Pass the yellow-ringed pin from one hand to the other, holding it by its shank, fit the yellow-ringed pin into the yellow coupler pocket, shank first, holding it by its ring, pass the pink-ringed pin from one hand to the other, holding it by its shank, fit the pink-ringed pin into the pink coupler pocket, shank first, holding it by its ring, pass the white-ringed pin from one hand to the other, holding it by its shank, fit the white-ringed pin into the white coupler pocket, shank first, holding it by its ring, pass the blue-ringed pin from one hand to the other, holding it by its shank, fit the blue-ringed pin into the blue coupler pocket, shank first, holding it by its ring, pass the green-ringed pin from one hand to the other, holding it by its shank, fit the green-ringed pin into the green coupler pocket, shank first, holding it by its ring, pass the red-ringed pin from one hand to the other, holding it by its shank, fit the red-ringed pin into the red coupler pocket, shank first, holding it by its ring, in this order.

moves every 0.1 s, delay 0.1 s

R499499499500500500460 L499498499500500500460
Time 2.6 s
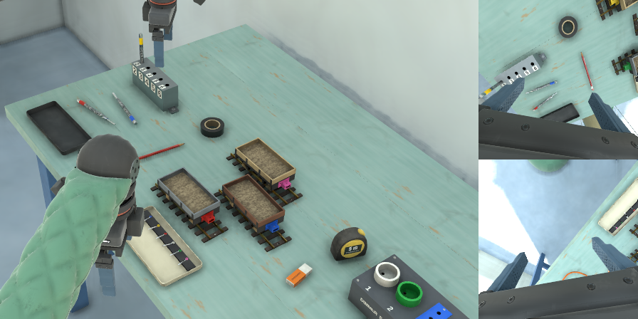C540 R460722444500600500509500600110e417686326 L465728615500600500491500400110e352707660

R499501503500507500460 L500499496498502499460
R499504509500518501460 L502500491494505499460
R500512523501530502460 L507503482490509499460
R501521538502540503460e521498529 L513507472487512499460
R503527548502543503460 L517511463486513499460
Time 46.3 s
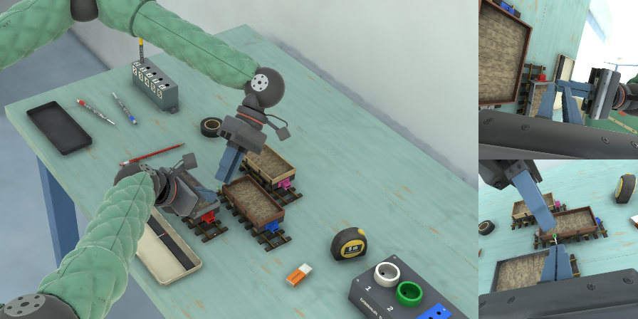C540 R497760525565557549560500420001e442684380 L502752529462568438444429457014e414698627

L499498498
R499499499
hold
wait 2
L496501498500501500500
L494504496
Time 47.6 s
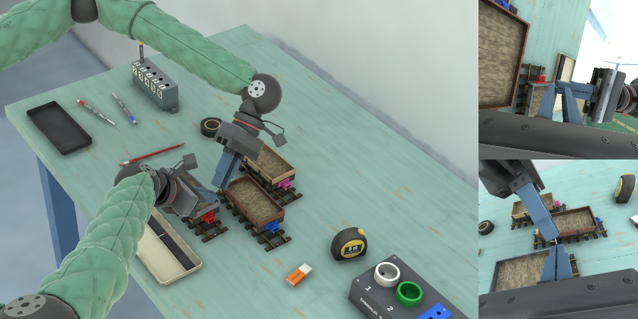C540 R497760525565557549560500420001e442684380 L500755527461568438444429457014e414699627

hold
hold
hold
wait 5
R499498499500499500513
hold
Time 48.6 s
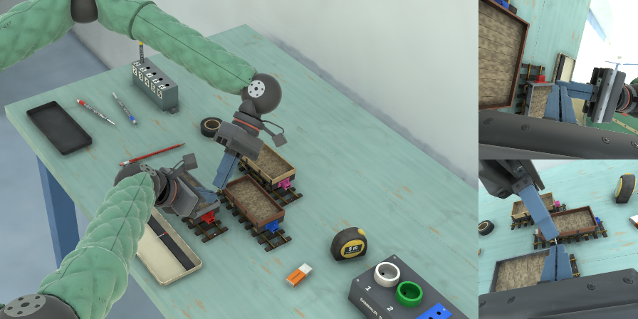C540 R497760525565558549560500420009e442684380 L500755527461568438444429457001e414699627

hold
hold
R497499498499501501500 L499498501501500499500
R493499496498501502500 L499498504503500497500
R487500493496500505500 L494498510506500493500
R481502490493500510500e495477509 L485499517509499488500e483492513
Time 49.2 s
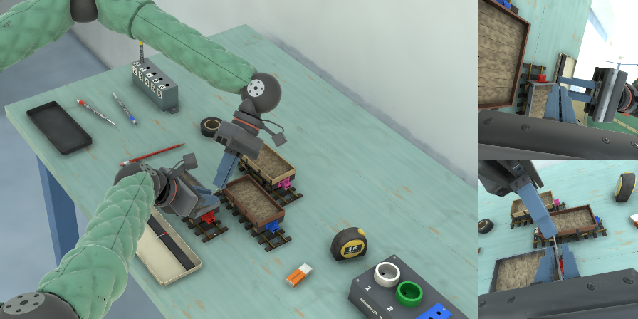C540 R496760524564560548560500420014e441682380 L500755528463571440442432456001e412698629

R475505489490500514500e493469514 L477499523511499485500e473491521
R471507490489499515500e493472516 L472499526511499484500e469494524
R470511489489499515500e495479515 L470501527511500484500e466499525
R470512489489500515500e498487514 L469502527512500484500e464502525
R471514489489500515500e500494513 L469503526512499485500e465505523
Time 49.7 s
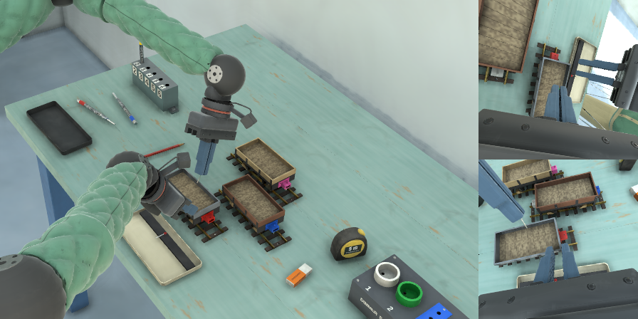C540 R483764518548580536561500421014e436667385 L487756541484588455428459444001e393696642

R471515489489499515500e502499513 L470503526512499485500
R472516490489499515500 L471505524511500485500
R474516492489500515500 L473505521511500486500
R479517493490500515500 L479507516510499488500
R485515495491499513500 L487507510508499491500
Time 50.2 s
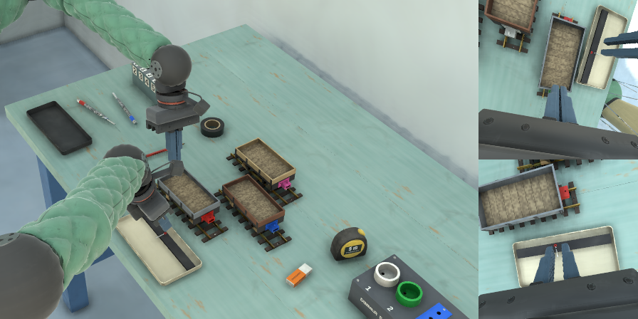C540 R470773514525595519561500421014e438668390 L473759553509596474422491438001e374701653

R492512496493499509500 L494507504505500494500
R496508498496500505500 L497507500
R498504499 L498505499
L498502499
R499499499500500500500
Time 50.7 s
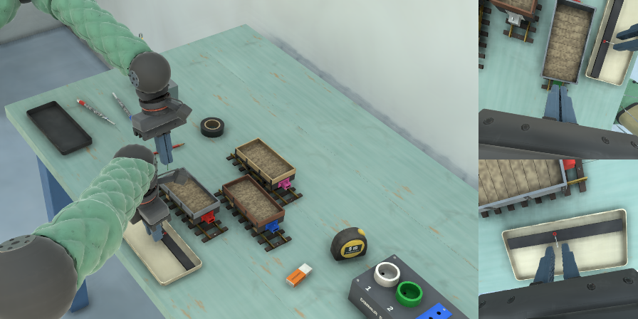C540 R467778513514598511562500421014e439671393 L471763555516597480422500437001e372703654

R499498499
hold
hold
hold
R499499499 L499500499
R499500499 L499503499
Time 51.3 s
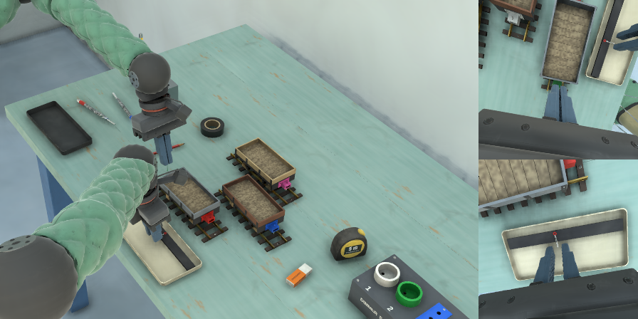C540 R467778513514598511562500421014e439672392 L471763555516597480422500438001e372703654

R499502499 L500504499
R499504499 L499504499
R499504499 L499504499
R499503500 L499504499
R499502500 L499503500
